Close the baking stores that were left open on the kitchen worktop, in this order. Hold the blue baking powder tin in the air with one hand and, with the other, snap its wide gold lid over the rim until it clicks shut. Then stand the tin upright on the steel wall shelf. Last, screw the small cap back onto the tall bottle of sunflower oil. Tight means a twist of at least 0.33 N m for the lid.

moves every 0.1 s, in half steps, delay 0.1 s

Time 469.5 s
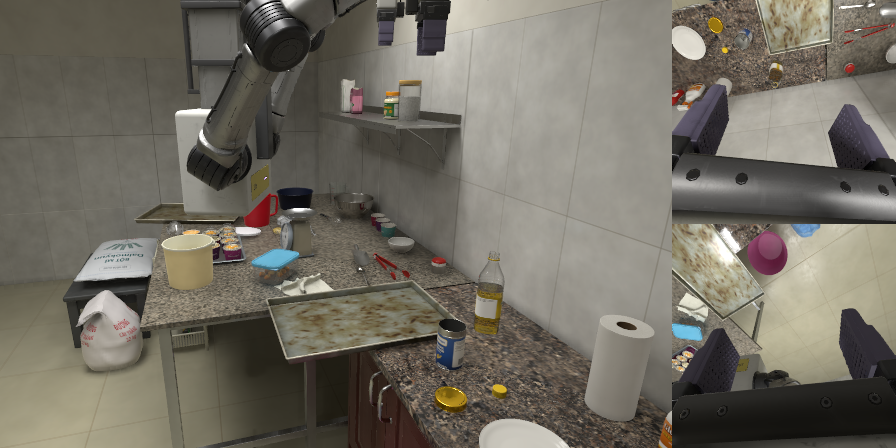C517 R545483468500600500487500401094e473476461 L541469579500600500513500599094e485456628

B535516436
B530516444
B523514455
B516510467
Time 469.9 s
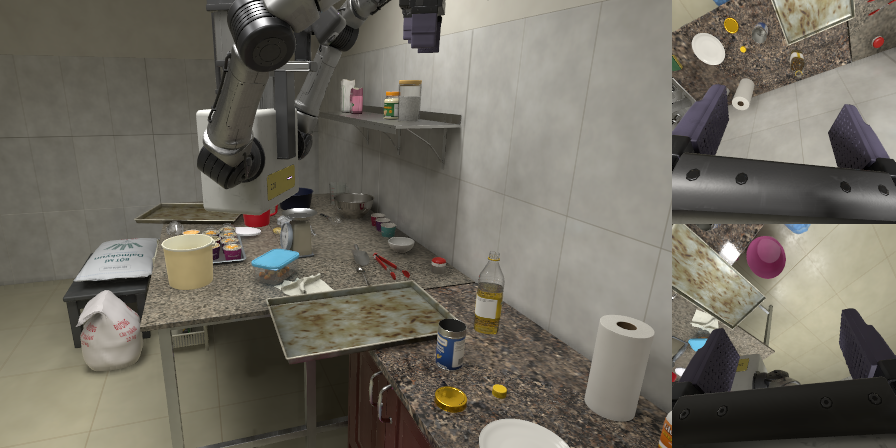C517 R540483455501600500470500405094e468476459 L555469565500600500530500595094e507456622

B509506481
hold
hold
hold
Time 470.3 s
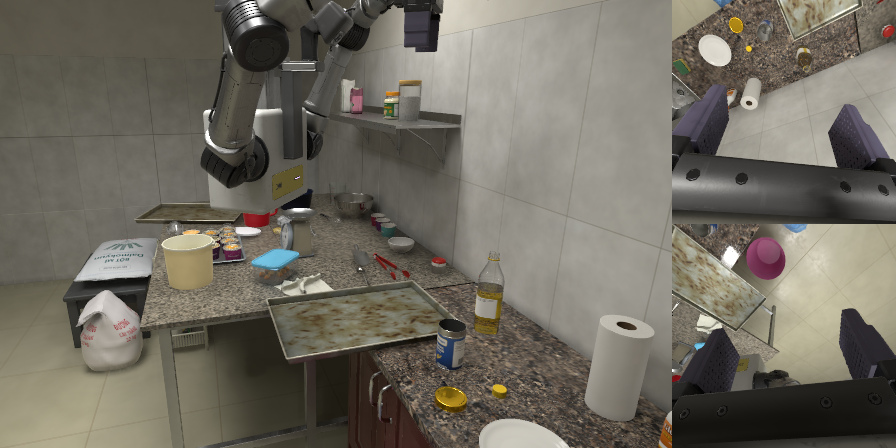C517 R538483452500600500467500406094e467476459 L557469562500600500533500594094e512456621

hold
hold
R500502500 L500502500
R500514500e500514500 L500514500e500514500
R500530500e500530500 L500530500e500532500
